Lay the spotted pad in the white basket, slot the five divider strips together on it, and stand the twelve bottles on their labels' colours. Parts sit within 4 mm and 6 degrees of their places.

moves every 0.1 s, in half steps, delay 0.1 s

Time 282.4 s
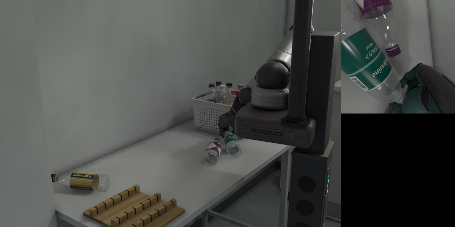C517 R566665707519589542402521501010t515528624i516563625m507544566r490540558l479540553e634542674

R500398458489502505500t500503500i500496499m500500501l500500501
R500388448485502507500i500497499m499500503r500501502l500500502
R499388438479502509500t500502499m499500503r500500503l501499503
R501390430474502513500t500502499i500498499m500500504
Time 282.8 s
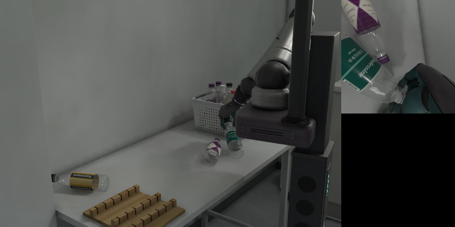C517 R566651701517591538402518500011t515528625i515564625m507544566r490542558l478541553e630525665

R502392428468504514500r500499502l501499502e431380393
R502390431468504514500t500502500i500498500m500500503r500499502l500500502e426390387
R502388438468504514500l500500502e416402383
R502384448471504514500m500500502e409416380
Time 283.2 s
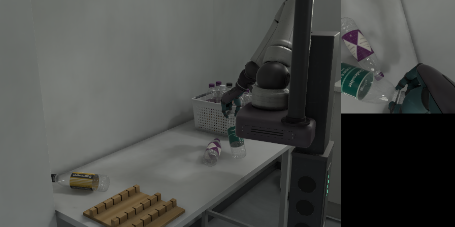C517 R566633689511597523401511500012t515527624i515564625m507544569r490541562l479540556e620504648

R503380453472502512500r500500501e402430382
R500384461475502512500m500500501e409446392
R500396468479502509500r500500501
R502422477484502509500
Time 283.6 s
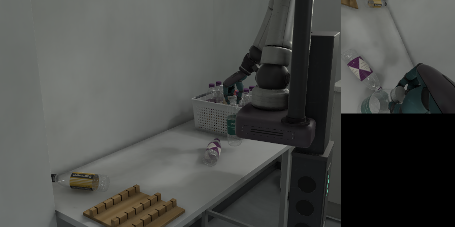C517 R566614680504600507400504500012t515527624i515564626m507544571r490541563l479540557e604491628

R502454487
Rm500500501l500500501
hold
hold
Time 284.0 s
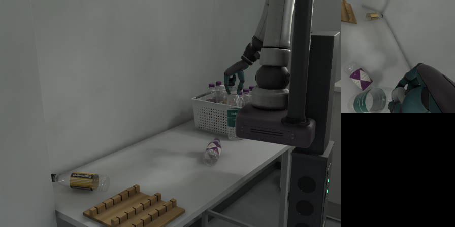C517 R566604677500600500400500501012t515527624i515564626m507544571r490541564l479540557e599489620

hold
hold
hold
R502502501
